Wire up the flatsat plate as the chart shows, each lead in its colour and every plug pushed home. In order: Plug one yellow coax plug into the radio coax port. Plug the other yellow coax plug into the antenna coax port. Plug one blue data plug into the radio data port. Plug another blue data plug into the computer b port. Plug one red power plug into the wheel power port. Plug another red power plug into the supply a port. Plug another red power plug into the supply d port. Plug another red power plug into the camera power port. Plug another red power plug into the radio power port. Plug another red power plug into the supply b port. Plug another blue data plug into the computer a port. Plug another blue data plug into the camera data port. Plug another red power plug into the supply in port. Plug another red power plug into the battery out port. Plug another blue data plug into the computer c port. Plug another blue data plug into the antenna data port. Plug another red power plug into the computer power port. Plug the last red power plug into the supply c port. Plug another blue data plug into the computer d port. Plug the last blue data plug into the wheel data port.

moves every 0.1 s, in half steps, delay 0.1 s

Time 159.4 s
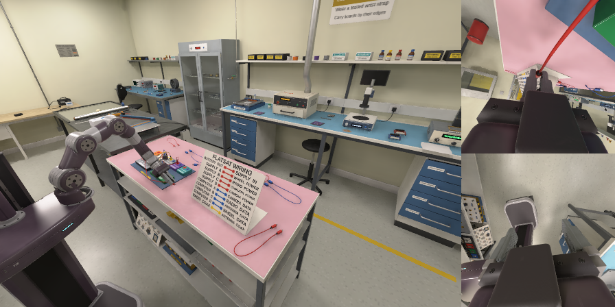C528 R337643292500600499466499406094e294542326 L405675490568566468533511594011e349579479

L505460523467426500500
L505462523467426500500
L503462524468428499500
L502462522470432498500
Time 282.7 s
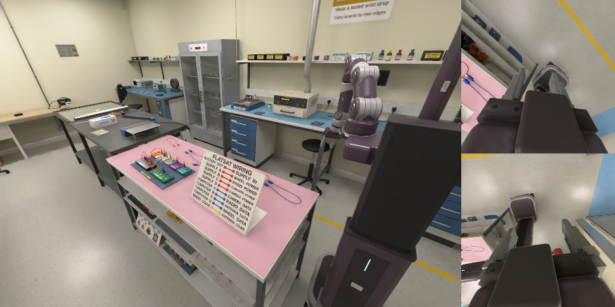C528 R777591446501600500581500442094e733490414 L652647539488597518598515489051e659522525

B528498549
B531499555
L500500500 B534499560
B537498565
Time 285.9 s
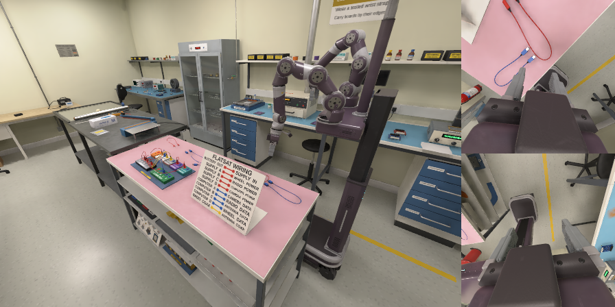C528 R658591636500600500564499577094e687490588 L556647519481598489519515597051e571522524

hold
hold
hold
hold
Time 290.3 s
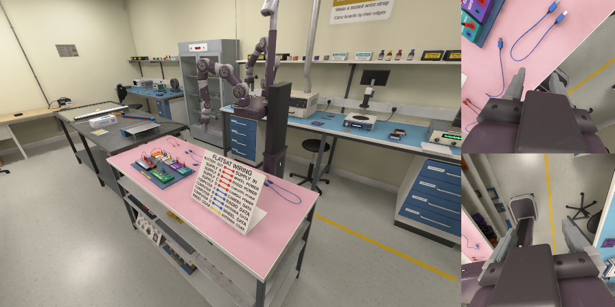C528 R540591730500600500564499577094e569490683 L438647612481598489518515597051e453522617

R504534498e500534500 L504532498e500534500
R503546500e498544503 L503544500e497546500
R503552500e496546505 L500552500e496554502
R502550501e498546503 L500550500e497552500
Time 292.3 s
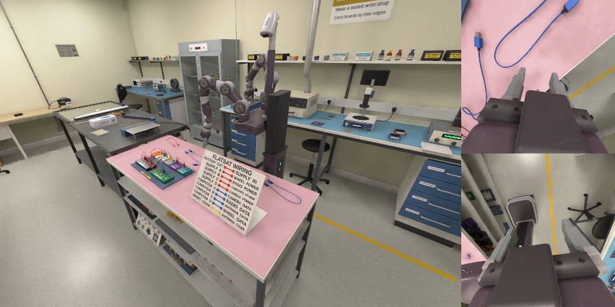C528 R541619730500600500564500577094e569519682 L439675610480597489513514598051e453550616

L499500462515446514500
L501500460518442516500
L501498460522438517500
L501498460525436517500
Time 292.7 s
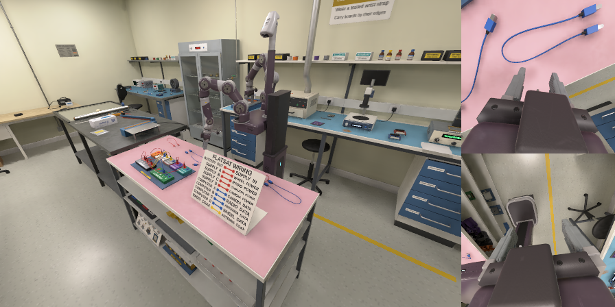C528 R541619730500600500564500577094e569519682 L438675602474596490475503597051e454551608

L501500460528434516500
L499500462532432514500
L498500463536430515500
L498500463539428515500
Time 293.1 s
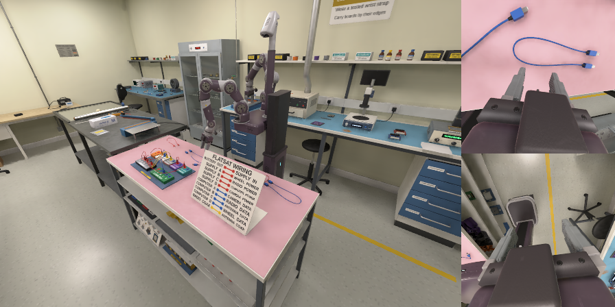C528 R541619730500600500564500577094e569519682 L438675594466594496434479572051e456552596

L499498462542426515500
L498498460545426514500
L497498462549426515500
L497498462551426516500
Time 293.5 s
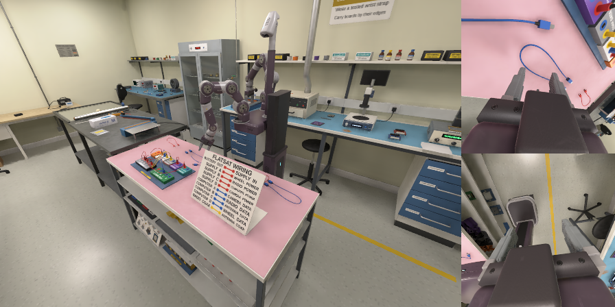C528 R541619730500600500564500577094e569519683 L437675585456590504412457519051e457555582

L497496462553426516500
L497496462556426516500
L497496462561428516500
L495496461562432518500
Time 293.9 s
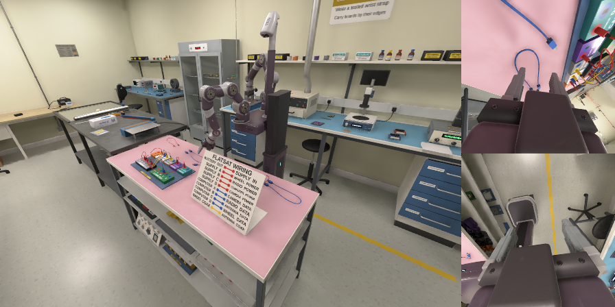C528 R541619730500600500564500577094e569519683 L436675577443581511425453454051e461560565

L495494461564434519500
L495496461564440519500
L493504467558450517500
L491514475546464515500
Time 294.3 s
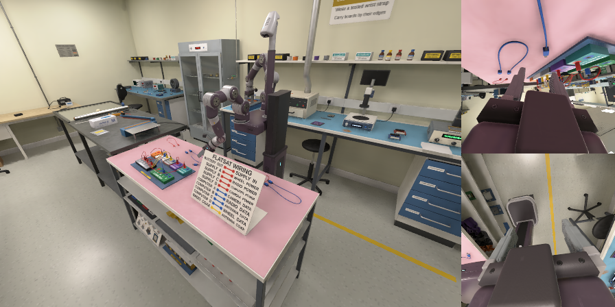C528 R541619730500600500564500577094e569519683 L435674568427566514464479409051e468569550

L490522487527478511500
L490524497512490504500
L492516501
L496508502
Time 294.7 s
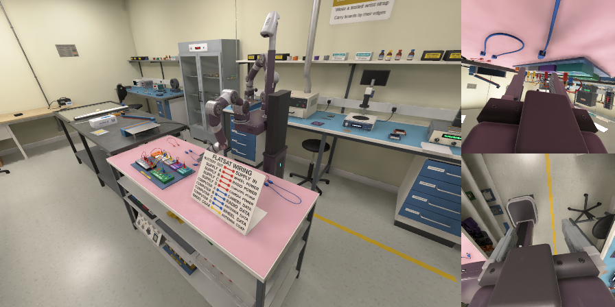C528 R541619729500600501564499577094e569519682 L432679564419557515482500402051e470579544

hold
hold
hold
hold
hold
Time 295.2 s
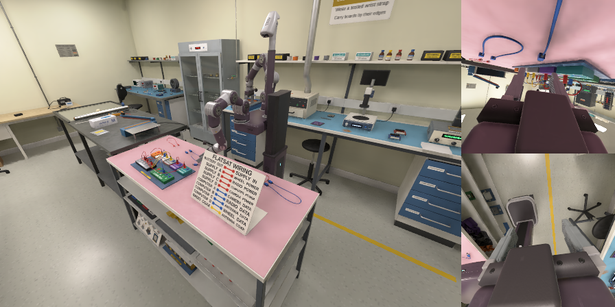C528 R541619729500600501564499577094e569519682 L432680564419557515482500402051e470580544

L502498504
hold
L500500503
hold
hold
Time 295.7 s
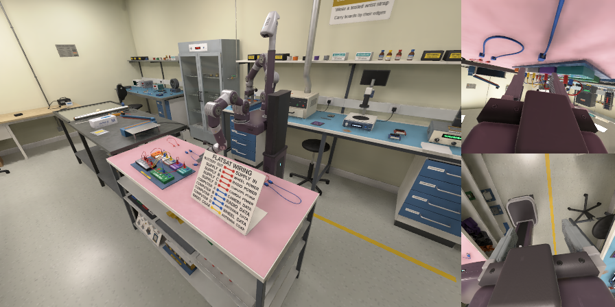C528 R541619730500600501564499577094e569519682 L432680565419557515482500402051e469580544

L493504502500502500475
L483512502500504500500
L470520502500508500500
L464526500500508500500
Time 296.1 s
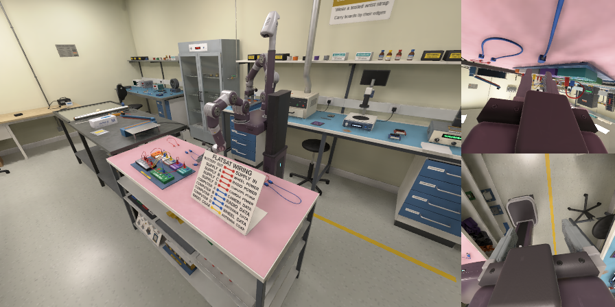C528 R541619730500600501564499577094e569519682 L429682565420557517480500402026e468581545

L472530501500506500500
L485528503
L495522504
L499518502
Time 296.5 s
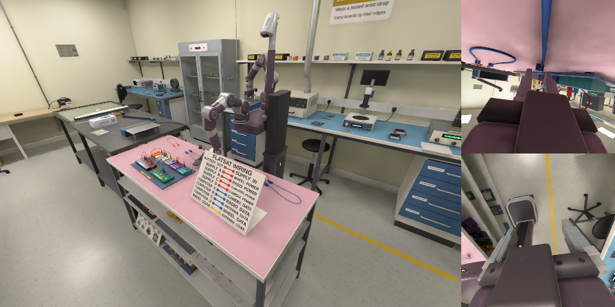C528 R541619729500600501564499577094e569519682 L424689565421557520476500403026e464587547

L502512501
L502506501
L502504501498500499500
hold
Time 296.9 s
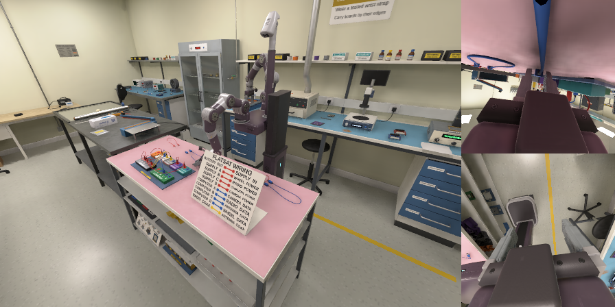C528 R541619730500600501564500577094e569518682 L423691565420557520476500403026e464590547

hold
L506500499
L507498500501500498500
L507498500
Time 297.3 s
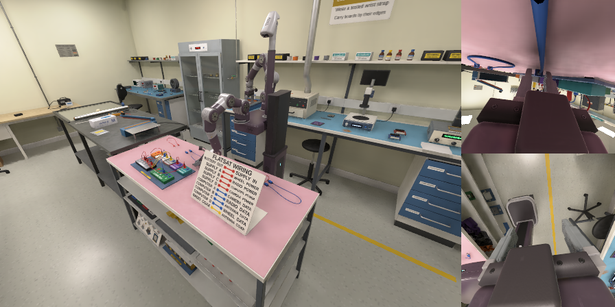C528 R541619730500600501564499577094e569519683 L424691565420557520476499403026e464590547

L507498500501500498474
hold
hold
hold
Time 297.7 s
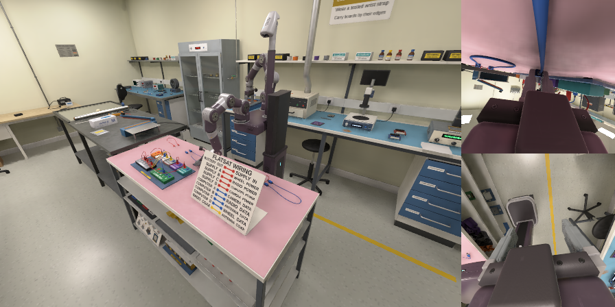C528 R541619729500600501564499577094e569519682 L424691565421557520476500403014e464590546

L502496501
L502486501
L502474501497500500500
L502454501496502499500
L503438502488504499500
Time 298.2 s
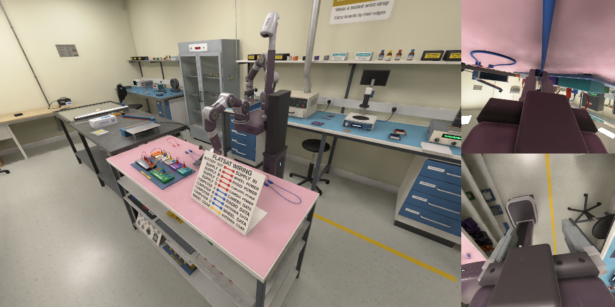C528 R541619729500600501564499577094e569519682 L425688565421558520476500403014e464587547

L509428502469510494500
L516424502449516488500
L520424503434526484500
L523424503423534481500
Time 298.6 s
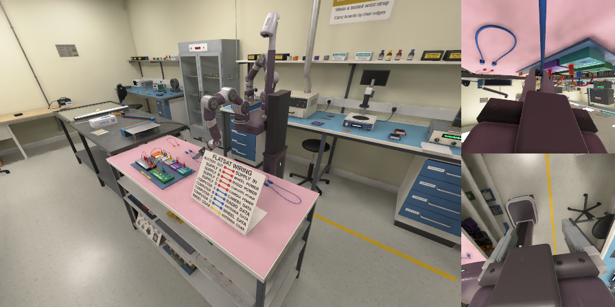C528 R541619729500600501564499577094e569519682 L426674565425565511469480407014e464568553

L524422501420538479500
Re500502500 L524420501419540478500e516400591
L523420500422540477500
L518422499426540475500
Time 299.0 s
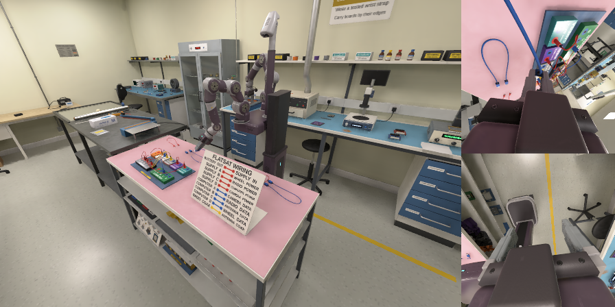C528 R541619730500600501564499577094e569519682 L431657566435575489443442442014e467545571

L503434492430538476500
L484450485434536477500
L458470475438532475500
L437486467444528474500
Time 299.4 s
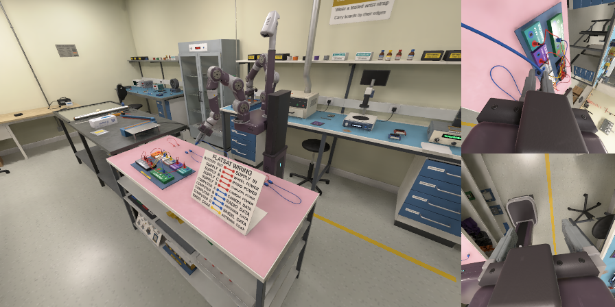C528 R541619730500600501564499577094e569519682 L432643564441574468423436494014e473532585

L427494464451522472500
L424496464456518471500
L426498465464516472500
L426500465470514474500
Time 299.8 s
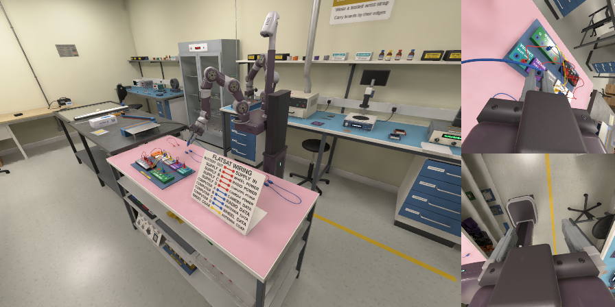C528 R541619730500600501564499577094e569519682 L417642557449570451414457528014e465535590

L429506468477512474500
L430514469482510474500
L434526471489512471500
L435536473495512474500
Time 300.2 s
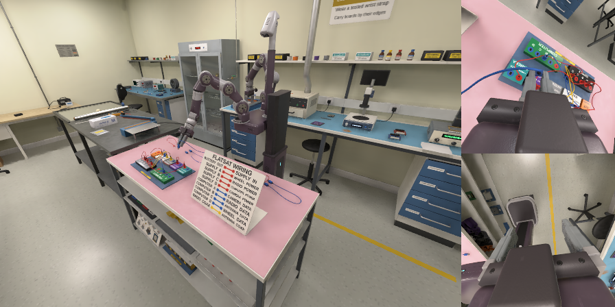C528 R541619730500600501564500577094e569519682 L402643550458570442411480541014e456541589

L435540473500514477500
L434542474503518480500
L436542476505520484500
L436540476507522488500
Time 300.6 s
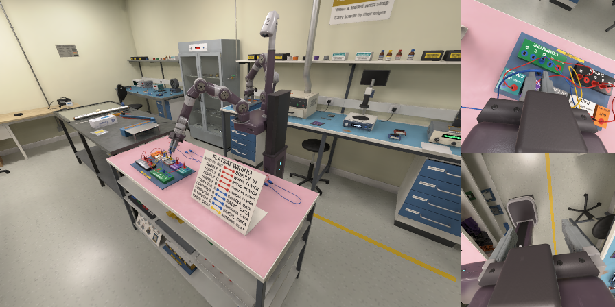C528 R540619730500600501564500577094e569519682 L388652544466577445414498550014e447552585

L436542478508524493500
L442546480507522498500
L460552487503516500500
L476554492502512501500
